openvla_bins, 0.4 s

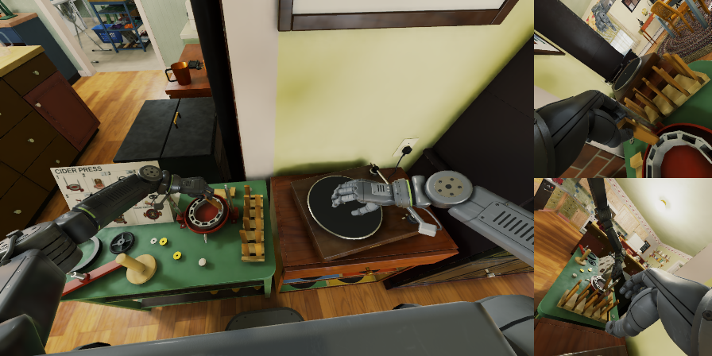R 207 78 508, -38 49 79, -89 -44 -15, 49, tips 12 8 104, 17 69 105, 3 70 105, -11 70 102, -23 72 92. L -222 72 723, 29 45 85, -95 23 21, 5, tips 13 -30 104, 20 -48 105, 5 -48 105, -8 -35 47, -18 -35 43. Base. Head -6 52. Camera 789, 0 -62 -78

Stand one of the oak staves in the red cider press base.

128 128 128 128 128 128 153 128 128 128 128 128 128 128 128 128 128 128 128 128 128 128 128 132 131 128 128 128 0 128 128 128 128 128 128 128 128 128 128 128 128 128 128 128 128 128 128 128 128
